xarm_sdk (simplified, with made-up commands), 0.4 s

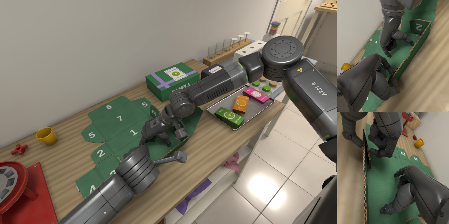R 521 -12 14, 0 0 -100, 54 84 0, 67, tips 15 -9 123, 15 102 125, 6 44 74, -10 40 66, -22 39 60. L 442 74 50, 0 0 -100, -92 38 0, 7, tips 17 -29 105, 19 -58 106, 6 -44 65, -10 -41 58, -21 -41 53. Base. Camera 167 178 585, 57 -43 -70, -63 -77 -4
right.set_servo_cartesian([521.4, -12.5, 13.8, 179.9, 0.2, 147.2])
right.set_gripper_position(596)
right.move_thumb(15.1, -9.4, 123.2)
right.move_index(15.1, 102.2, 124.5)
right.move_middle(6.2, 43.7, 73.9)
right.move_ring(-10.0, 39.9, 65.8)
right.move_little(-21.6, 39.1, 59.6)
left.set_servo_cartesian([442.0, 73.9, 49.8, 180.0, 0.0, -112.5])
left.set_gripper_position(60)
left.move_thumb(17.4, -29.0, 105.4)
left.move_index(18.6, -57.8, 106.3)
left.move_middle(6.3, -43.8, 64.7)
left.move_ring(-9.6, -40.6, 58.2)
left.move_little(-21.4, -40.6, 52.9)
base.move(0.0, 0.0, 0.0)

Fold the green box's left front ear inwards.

right.set_servo_cartesian([518.9, -14.5, -1.6, 182.1, 0.2, 147.4])
right.set_gripper_position(461)
right.move_thumb(14.1, -4.3, 124.0)
right.move_index(17.1, 89.4, 127.6)
right.move_middle(6.2, 43.5, 73.9)
right.move_ring(-10.0, 39.9, 65.7)
right.move_little(-21.0, 39.2, 58.8)
left.set_servo_cartesian([442.8, 74.0, 49.0, 179.9, 0.0, -112.5])
left.set_gripper_position(0)
left.move_thumb(17.8, -34.6, 104.0)
left.move_index(19.6, -51.5, 104.8)
left.move_middle(6.3, -44.8, 62.7)
left.move_ring(-10.6, -42.6, 55.9)
left.move_little(-21.5, -41.9, 51.2)
